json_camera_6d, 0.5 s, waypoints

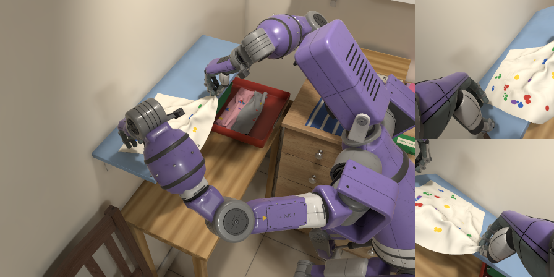R 27 -140 1164, -2 66 75, -89 -36 28, 0, tips 16 46 122, 21 57 125, 4 52 123, -13 52 122. L -175 20 1026, 4 67 74, 60 58 -55, 33, tips 15 -23 124, 21 -70 125, 4 -71 126, -12 -71 122. Base. Camera 1168, -4 -68 -73
{"right": {"position": [0.027, -0.140, 1.164], "rotation": [-0.455, 0.664, -0.594, -0.890, -0.356, 0.284], "gripper": 0.000, "thumb": [0.016, 0.046, 0.122], "index": [0.021, 0.057, 0.125], "middle": [0.004, 0.052, 0.123], "ring": [-0.013, 0.052, 0.122]}, "left": {"position": [-0.175, 0.020, 1.026], "rotation": [0.798, -0.465, 0.384, 0.601, 0.576, -0.554], "gripper": 0.033, "thumb": [0.015, -0.023, 0.124], "index": [0.021, -0.070, 0.125], "middle": [0.004, -0.071, 0.126], "ring": [-0.012, -0.071, 0.122]}, "base": [0.000, 0.000, 0.000]}

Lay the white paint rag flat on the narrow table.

{"right": {"position": [0.065, -0.122, 1.143], "rotation": [-0.454, 0.664, -0.594, -0.888, -0.389, 0.245], "gripper": 0.000, "thumb": [0.017, 0.060, 0.116], "index": [0.020, 0.044, 0.120], "middle": [0.004, 0.051, 0.122], "ring": [-0.013, 0.052, 0.122]}, "left": {"position": [-0.194, 0.002, 1.064], "rotation": [0.452, -0.670, 0.589, 0.891, 0.312, -0.329], "gripper": 0.032, "thumb": [0.015, -0.024, 0.124], "index": [0.021, -0.071, 0.125], "middle": [0.004, -0.070, 0.126], "ring": [-0.012, -0.071, 0.122]}, "base": [0.000, 0.000, 0.000]}
